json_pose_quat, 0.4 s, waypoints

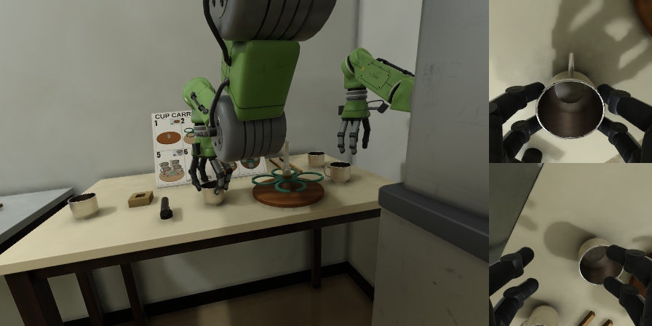R 435 -224 910, 0 1 -100, -52 86 1, 72, tips 18 -44 147, 18 44 147, -18 43 147, -18 -43 147. L 421 251 853, 0 0 -100, -73 -69 0, 51, tips 18 33 147, 18 -33 147, -18 -33 147, -18 33 147. Base. Camera -211 277 1080, 95 -19 -26, -22 -97 -8
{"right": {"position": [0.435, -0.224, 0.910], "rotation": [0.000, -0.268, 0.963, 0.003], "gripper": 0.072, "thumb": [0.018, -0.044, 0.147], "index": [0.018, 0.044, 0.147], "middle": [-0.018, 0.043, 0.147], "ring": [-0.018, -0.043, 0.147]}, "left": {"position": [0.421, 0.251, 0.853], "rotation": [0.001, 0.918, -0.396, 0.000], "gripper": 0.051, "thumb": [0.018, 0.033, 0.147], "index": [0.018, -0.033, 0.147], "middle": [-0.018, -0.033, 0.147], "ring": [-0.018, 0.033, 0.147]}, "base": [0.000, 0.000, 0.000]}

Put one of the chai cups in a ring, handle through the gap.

{"right": {"index": [0.018, 0.044, 0.146], "middle": [-0.018, 0.044, 0.147], "ring": [-0.018, -0.044, 0.147]}, "left": {"position": [0.422, 0.249, 0.870], "gripper": 0.033, "thumb": [0.018, 0.021, 0.144], "index": [0.018, -0.016, 0.143], "middle": [-0.018, -0.016, 0.143], "ring": [-0.018, 0.014, 0.142]}}
